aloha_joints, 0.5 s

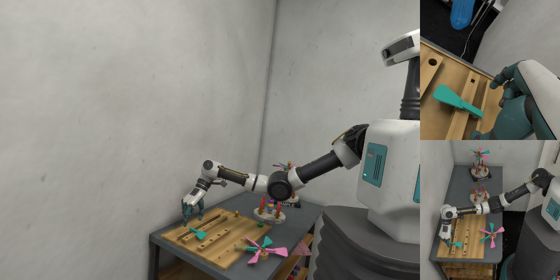R joints 41 20 58 48 -84 -60, 581 -317 73, -3 3 -100, 62 78 0, 47, tips 16 5 122, 15 90 125, 6 43 74, -10 40 66, -22 39 59. Torso joints 457. Base. Camera 477 676 545, 6 -99 -12, -99 -7 9
[0.724, 0.348, 1.008, 0.846, -1.464, -1.049, 0.49, 0.016, 0.005, 0.122, 0.015, 0.090, 0.125, 0.006, 0.043, 0.074, -0.010, 0.040, 0.066, -0.022, 0.039, 0.059, 0.457, 0.000, 0.000, 0.000]

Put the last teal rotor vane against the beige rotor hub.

[0.706, 0.343, 1.023, 0.828, -1.436, -1.063, 0.18, 0.017, 0.025, 0.107, 0.018, 0.068, 0.108, 0.006, 0.043, 0.074, -0.010, 0.040, 0.067, -0.021, 0.039, 0.059, 0.457, 0.000, 0.000, 0.000]
